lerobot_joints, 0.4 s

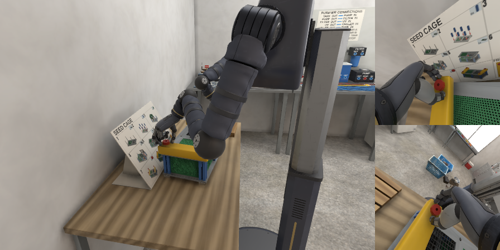R joints 60 45 -99 104 89 -92 -134, 315 -235 181, 0 0 -100, -97 -26 0, 37, tips 15 21 124, 24 73 125, 6 73 125, -10 40 66, -22 39 60. L joints 14 18 -49 108 -14 -99 81, 445 123 181, 1 -1 -100, -81 -59 0, 37, tips 15 -21 124, 24 -73 126, 6 -73 125, -10 -40 66, -21 -39 60. Torso joints 909. Base. Camera -69 875 647, 43 -81 -40, -89 -46 -3
{"right_j1.pos": 60.2, "right_j2.pos": 45.2, "right_j3.pos": -98.8, "right_j4.pos": 103.7, "right_j5.pos": 88.7, "right_j6.pos": -92.3, "right_j7.pos": -134.0, "right_grip.pos": 39, "right_thumb_x.pos": 14.9, "right_thumb_y.pos": 21.0, "right_thumb_z.pos": 124.4, "right_index_x.pos": 23.9, "right_index_y.pos": 72.9, "right_index_z.pos": 125.3, "right_middle_x.pos": 6.1, "right_middle_y.pos": 73.1, "right_middle_z.pos": 125.2, "right_ring_x.pos": -10.2, "right_ring_y.pos": 40.1, "right_ring_z.pos": 65.6, "right_little_x.pos": -21.8, "right_little_y.pos": 39.2, "right_little_z.pos": 59.6, "left_j1.pos": 14.0, "left_j2.pos": 18.3, "left_j3.pos": -48.9, "left_j4.pos": 108.4, "left_j5.pos": -14.5, "left_j6.pos": -99.3, "left_j7.pos": 81.5, "left_grip.pos": 39, "left_thumb_x.pos": 14.8, "left_thumb_y.pos": -20.7, "left_thumb_z.pos": 124.1, "left_index_x.pos": 24.2, "left_index_y.pos": -72.7, "left_index_z.pos": 125.7, "left_middle_x.pos": 6.3, "left_middle_y.pos": -72.7, "left_middle_z.pos": 124.9, "left_ring_x.pos": -9.9, "left_ring_y.pos": -40.4, "left_ring_z.pos": 66.1, "left_little_x.pos": -21.0, "left_little_y.pos": -39.2, "left_little_z.pos": 59.8, "t1.pos": 908.9, "forward.pos": 0.0, "left.pos": 0.0, "turn_left.pos": 0.0}

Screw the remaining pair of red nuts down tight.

{"right_j1.pos": 60.2, "right_j2.pos": 45.2, "right_j3.pos": -98.8, "right_j4.pos": 103.6, "right_j5.pos": 88.7, "right_j6.pos": -92.2, "right_j7.pos": -133.8, "right_grip.pos": 29, "right_thumb_x.pos": 14.9, "right_thumb_y.pos": 26.0, "right_thumb_z.pos": 124.4, "right_index_x.pos": 23.9, "right_index_y.pos": 67.9, "right_index_z.pos": 125.3, "right_middle_x.pos": 6.1, "right_middle_y.pos": 68.1, "right_middle_z.pos": 125.2, "right_ring_x.pos": -10.3, "right_ring_y.pos": 40.5, "right_ring_z.pos": 65.4, "right_little_x.pos": -21.5, "right_little_y.pos": 39.2, "right_little_z.pos": 59.7, "left_j1.pos": 14.1, "left_j2.pos": 18.3, "left_j3.pos": -48.9, "left_j4.pos": 108.4, "left_j5.pos": -14.4, "left_j6.pos": -99.3, "left_j7.pos": 81.3, "left_grip.pos": 30, "left_thumb_x.pos": 14.8, "left_thumb_y.pos": -24.7, "left_thumb_z.pos": 124.1, "left_index_x.pos": 23.2, "left_index_y.pos": -66.7, "left_index_z.pos": 124.7, "left_middle_x.pos": 6.3, "left_middle_y.pos": -68.7, "left_middle_z.pos": 124.9, "left_ring_x.pos": -9.9, "left_ring_y.pos": -40.5, "left_ring_z.pos": 65.8, "left_little_x.pos": -20.8, "left_little_y.pos": -39.2, "left_little_z.pos": 59.9, "t1.pos": 908.9, "forward.pos": 0.0, "left.pos": 0.0, "turn_left.pos": 0.0}
